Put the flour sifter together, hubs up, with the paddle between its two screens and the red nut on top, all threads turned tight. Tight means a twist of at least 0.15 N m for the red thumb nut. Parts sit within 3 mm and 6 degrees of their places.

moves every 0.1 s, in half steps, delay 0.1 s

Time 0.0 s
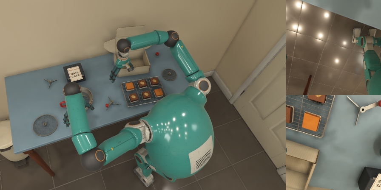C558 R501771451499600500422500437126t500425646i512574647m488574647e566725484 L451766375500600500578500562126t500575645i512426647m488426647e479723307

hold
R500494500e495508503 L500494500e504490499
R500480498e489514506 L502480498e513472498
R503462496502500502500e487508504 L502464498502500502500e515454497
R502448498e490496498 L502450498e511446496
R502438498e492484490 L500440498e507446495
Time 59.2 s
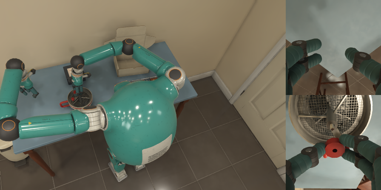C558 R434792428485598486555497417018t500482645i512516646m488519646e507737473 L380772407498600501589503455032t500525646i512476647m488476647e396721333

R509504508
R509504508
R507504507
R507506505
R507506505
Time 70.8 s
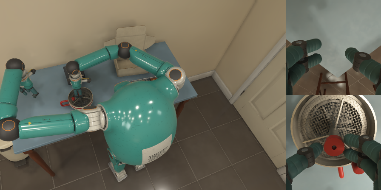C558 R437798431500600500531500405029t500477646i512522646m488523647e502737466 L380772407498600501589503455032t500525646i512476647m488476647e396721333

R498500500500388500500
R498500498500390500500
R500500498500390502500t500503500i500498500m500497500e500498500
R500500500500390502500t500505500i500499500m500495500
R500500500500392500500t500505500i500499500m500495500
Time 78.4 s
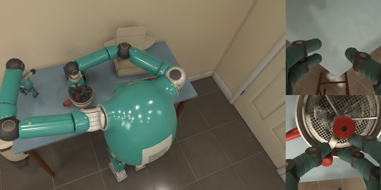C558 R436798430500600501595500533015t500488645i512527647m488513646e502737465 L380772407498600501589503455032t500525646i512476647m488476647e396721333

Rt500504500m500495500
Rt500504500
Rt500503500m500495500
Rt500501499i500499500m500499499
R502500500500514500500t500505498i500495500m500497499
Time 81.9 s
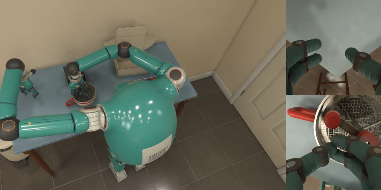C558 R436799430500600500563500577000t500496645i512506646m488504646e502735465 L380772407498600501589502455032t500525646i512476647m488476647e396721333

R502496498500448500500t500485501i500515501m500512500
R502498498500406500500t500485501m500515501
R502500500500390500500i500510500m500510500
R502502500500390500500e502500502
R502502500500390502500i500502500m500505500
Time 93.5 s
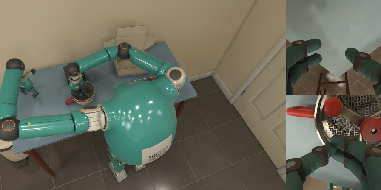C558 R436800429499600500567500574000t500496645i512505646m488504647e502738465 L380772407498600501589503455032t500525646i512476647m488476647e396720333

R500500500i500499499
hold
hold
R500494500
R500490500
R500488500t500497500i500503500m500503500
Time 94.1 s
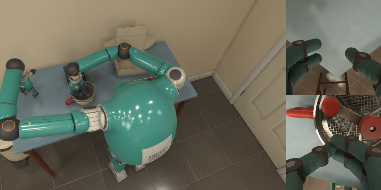C558 R436799429500600500568500573000t500496645i512505646m488504646e502738465 L380772407498600501589503455032t500525646i512476647m488476647e396721333

R500490500500492500500t500488501i500511501m500512501
R500494502500458500500t500486500i500513500m500515500
R500498502500422500500t500484500i500515500m500516500
R502502502500404500500i500510500
R502502500500400500500
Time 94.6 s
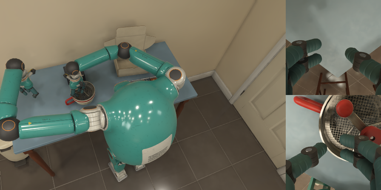C558 R436797430500600500535500594021t500480645i512518646m488519647e502737465 L380772407498600501589503455032t500525646i512476647m488476647e396721333

R500500502500400500500m500502500e500496502
R500500502500400500500t500504500i500496500m500495500
R499500504500400500500t500504500
R500500502498406500500
R500500500500440500500t500504500i500496500m500495500
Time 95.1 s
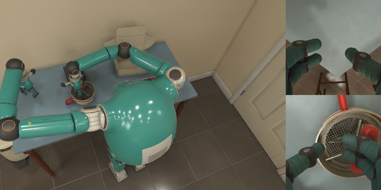C558 R436797430500600500446500584021t500480645i512519646m488518647e502737466 L380772407498600501589503455032t500525646i512476647m488476647e396720333

Ri500496500m500495500
Rt500504500i500496500m500495500
Rt500504500i500496500m500495500
Ri500496500m500495500
Rt500504500i500496500m500495500
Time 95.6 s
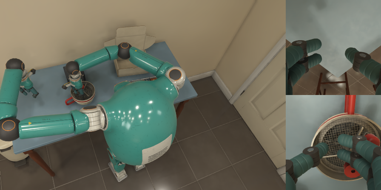C558 R436798430500600500432500573010t500485645i512514646m488512647e502738466 L380772407498600501589503455032t500525646i512476647m488476647e396720333

Rt500504501i500495500m500495500
Ri500495500m500495500
Rt500504500i500495500m500496500
R500504500500510500500t500505500i500495500
R500510500500526500500t500504498i500498499m500497499
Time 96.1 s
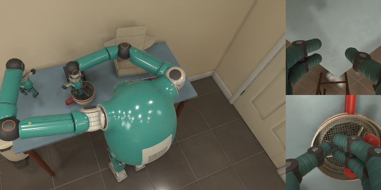C558 R436798430500600500433500574000t500491646i512507647m488505647e502738466 L380772407498600501589503455032t500525646i512476647m488476647e396721333

R500510500500534500500t500511495i500493497m500491496e500500500
R498506500500534500500t500517491i500487494m500486493e500496500
R498502500500532500500t500519490i500485493m500484492
R500502500500532500500t500511494i500491496m500490495
R500502500500532500500t500504498i500497499m500496498
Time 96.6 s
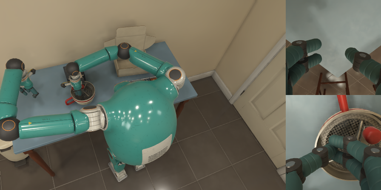C558 R436799430500600500458500591000t500497643i512502645m488501645e502738465 L380772407498600501589503455032t500525646i512476647m488476647e396721333

R500502500500532500500t500498501i500502501m500501501
R498502500500538500500m500501500
R498502500500546500500t500499500
R500500500500552500500
R500500500500554500500
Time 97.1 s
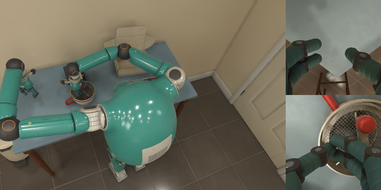C558 R436800430500600500489500599000t500495644i512504646m488503646e502739465 L380772407498600501589503455032t500525646i512476647m488476647e396720333

R498500500500554500500e500494498
R498500500500554500500t500501500m500499500
R498498500500552500500
R500502500500554500500i500499500
R500500502500554500500
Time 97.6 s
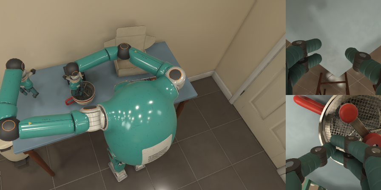C558 R436800430500600500543500590000t500495644i512504646m488503646e502738465 L380772407498600501589503455032t500525646i512476647m488476647e396721333

R500500502500552500500
R500500500500538500500m500498499
hold
hold
R500480500t500501500
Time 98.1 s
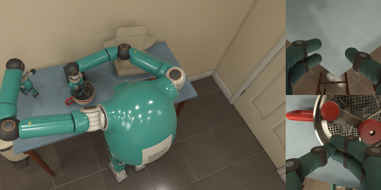C558 R436800430500600500569500572000t500495644i512504646m488503646e502739465 L380772407498600501589503455032t500525646i512476647m488476647e396721333

R500462502500498500500e500472500
R501458506500484500500t500495500i500505500m500505500
R503464515500470500500t500485501i500513500m500513500
R507480530500464500500t500482501i500517501m500518501
R510492547500464500500t500482501i500519501m500519501
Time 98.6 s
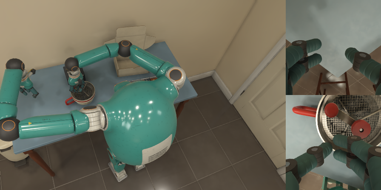C558 R436792431499600500560500580000t500490645i512508646m488507646e502734466 L380772407498600501589503455032t500525646i512476647m488476647e396721333

R513500551500464500500m500514500
R510500545500458500500i500508500
R506500525500432500500m500504500
R503502509500404500500
R500502500500392500500e500498500
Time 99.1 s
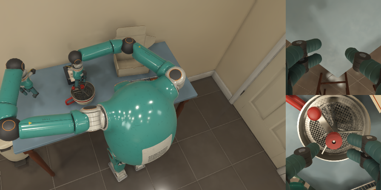C558 R439791442499600500511500599037t500472646i512527647m488526646e507734472 L380772407498600501589503455032t500525646i512476647m488476647e396721333

R500500500500390500500
R500498500500390500500
R500500500500390500500
R500500500500390500500
R500500500500388500500e500498500
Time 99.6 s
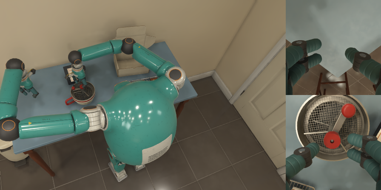C558 R439791443500600500421500561038t500472646i512527647m488527647e507735472 L380772407498600501589503455032t500525646i512476647m488476647e396721333

R500500500500388502500
R500500500500388502500
R500500500500390500500
R498500500500388500500e498496498
R498500500500388500500
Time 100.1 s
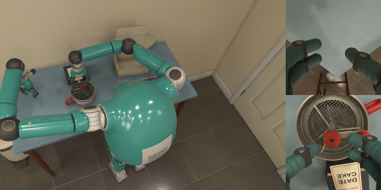C558 R439791443500600500407500462038t500472646i512527647m488527647e507736473 L380772407498600501589503455032t500525646i512476647m488476647e396721333

R500500500500390500500
R502500500500390500500
R500500500500388500500
R500500500500388500500e500496498
R500500498500388500500
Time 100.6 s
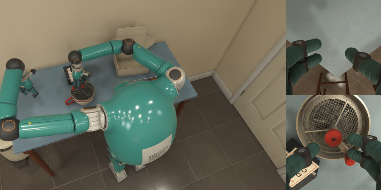C558 R438791443500600500486500401038t500472646i512527647m488527647e507736472 L380772407498600501589503455032t500525646i512476647m488476647e396720333

R500500500500390500500
R500502500498390500500
R500500500498390502500
R500500500500388502500e500494502
R500500500500388500500
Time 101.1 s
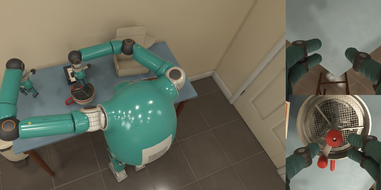C558 R439791442500600500577500437038t500472646i512527647m488527647e507736472 L380772407498600501589503455032t500525646i512476647m488476647e396721333

R500500500500388500500
R500500500500390502500
R500500500500398502500
R500500500500434500500
hold
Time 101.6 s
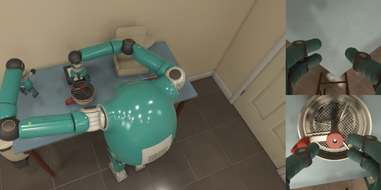C558 R439791443500600500596500529038t500472646i512527647m488527647e507736472 L380772407498600501589503455032t500525646i512476647m488476647e396721333

R500500500500496500500
hold
R500500500
Rt500503500i500497500m500497500
R500508500t500504499i500497499m500497499
R500518500t500503500i500497500m500497500
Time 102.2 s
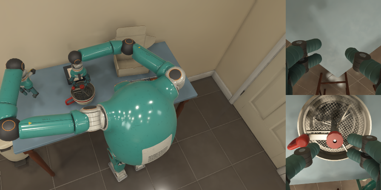C558 R439791443500600500594500533035t500473646i512526647m488526647e507736472 L380772407498600501589503455032t500525646i512476647m488476647e396721333

R500524500t500504499i500497499m500497499
R500524502t500503500i500497500m500498500
R502520502t500505500i500495500m500496500e502504500
R502516500e500502500
R500508500t500504500i500496500m500496500
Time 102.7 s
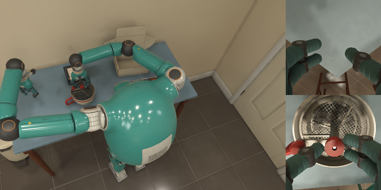C558 R439797443500600500594500533027t500478645i512522646m488522646e507739472 L380772407498600501589503455032t500525646i512476647m488476647e396721333

R500506500t500505500i500495500m500496500
Rt500499500i500495500m500499500
R500500500500508500500t500499500i500495500m500501500
R500502500500546500500t500503499i500499500m500498500
R500502502500588500500t500508498i500498499m500495499
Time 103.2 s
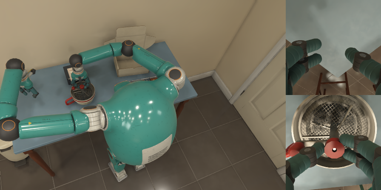C558 R439798443500600500596500527021t500480646i512516647m488520647e507739472 L381772407498600501589503455032t500525646i512476647m488476647e396721333

R500502500500606500500t500510497i500496498m500493498
R500502500500610498500i500495498e498498500
R500502500500610498500i500494498m500493498
R500502502500612500500m500492498
R500502502500612500500t500509497i500493497m500491497
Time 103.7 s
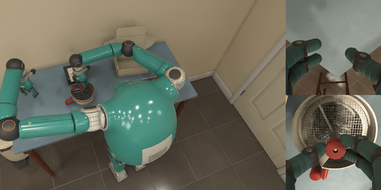C558 R439798443500600500576500434018t500483645i512516646m488520647e507740473 L381772407498600501589503455032t500525646i512476647m488476647e396721333

R500502502500612498500t500510496i500492497m500490497e500498500
R500502502502612498500
R500502502502612500500
R502502500500612500500
R502502500500612500500
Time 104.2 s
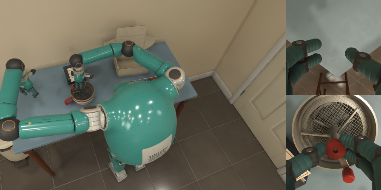C558 R439798443500600500482500402017t500483645i512516646m488520646e507741473 L380772407498600501589503455032t500525646i512476647m488476647e396720333

R500502502500612498500e500498500
R500502500500612498500
R500502502502612500500
R502502500500612500500
R502502500500612498500
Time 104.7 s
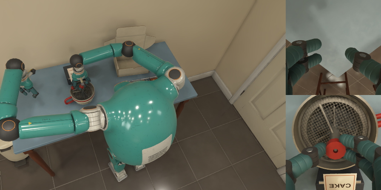C558 R439798443499600500406500466017t500483645i512516646m488520646e508741473 L380772407498600501589503455032t500525646i512476647m488476647e396720333

R500502500500610498500e500500498
R500502500500612498500
R500502500500612500500
R500502498500612500500
R500502498500612498500e500500498
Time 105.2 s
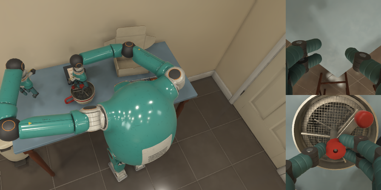C558 R439798443499600500423500564017t500483645i512516646m488520646e508743473 L380772407498600501589503455032t500525646i512476647m488476647e396721333

R500502498500612498500
R500502498500612500500
R500502500500610500500
R500502500500602500500
R500502498500564500500
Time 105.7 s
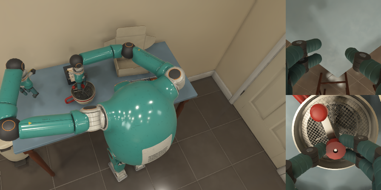C558 R439798443500600500515500599017t500483645i512515646m488520646e508744473 L380772407498600501589502455032t500525646i512476647m488476647e396721333

R500502498500524500500
hold
hold
R499500492498514500500t500510496m500489496e496494497
R497500483498530500500t500511496i500491497m500488496
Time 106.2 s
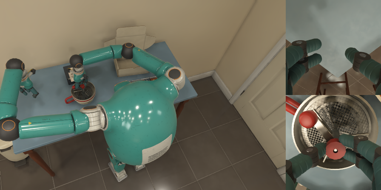C558 R439798443500600501535500594017t500483645i512516646m488520646e507745472 L380772407498600501589503455032t500525646i512476647m488476647e396721333

R496500479500536500500
R496500479500536500500
R495500483500538500500t500510497i500493498m500490497
R496500487500534500500t500506498i500496499m500493498
R497500491500520500500t500502499i500499499m500498499
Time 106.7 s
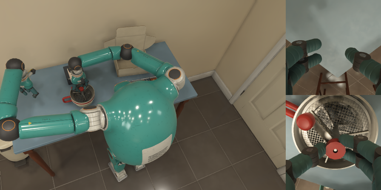C558 R438798438500600500565500576017t500483645i512515646m488520646e506744470 L380772407498600501589503455032t500525646i512476647m488476647e396721333

R499500496500508500500t500499500i500501500m500501500
Rt500498500i500502500m500502500
Rt500497500i500503500m500503500
Rt500497500i500503500
Rm500502500
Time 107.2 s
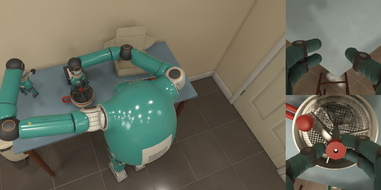C558 R438798437500600500569500572023t500480645i512518646m488523647e505745469 L380772407498600501589503455032t500525646i512476647m488476647e396721333

hold
R500498500500498500500t500496500i500505500m500502500
R500492500500484500500t500495500i500505500m500501500
R500486500500464500500i500505500m500501500
R502490500500434500500
R502496500500406500500e501490504
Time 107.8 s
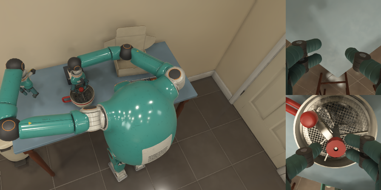C558 R438797437500600500559500581033t500475645i512524646m488525647e505744469 L380772407498600501589503455032t500525646i512476647m488476647e396721333

R502500500500392500500t500499500
R502500500500390500500
R502500500500388500500
R502500500498388500500e504492503
R502502500498388500500
